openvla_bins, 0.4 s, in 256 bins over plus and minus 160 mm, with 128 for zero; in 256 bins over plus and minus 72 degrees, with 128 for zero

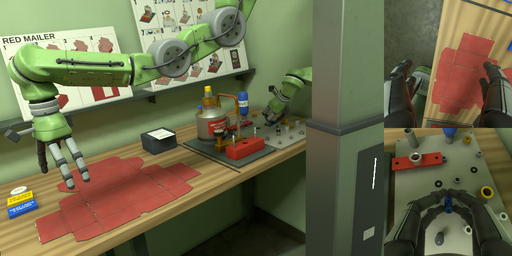R 353 -38 1280, -14 57 81, 90 -28 35, 0, tips 19 -7 146, 18 6 145, -18 15 146, -18 -14 146. L -309 107 687, 12 94 31, -73 -13 67, 126, tips 18 74 147, 18 -74 147, -18 -74 147, -18 74 147. Base. Camera 458, -12 -94 -31

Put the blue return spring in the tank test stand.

134 121 135 91 137 112 1 128 128 128 128 128 128 128 128 128 128 128 128 128 128 128 128 128 128 255 128 128 128 128 128 128 128 128 128 128 128 128 128 128 128
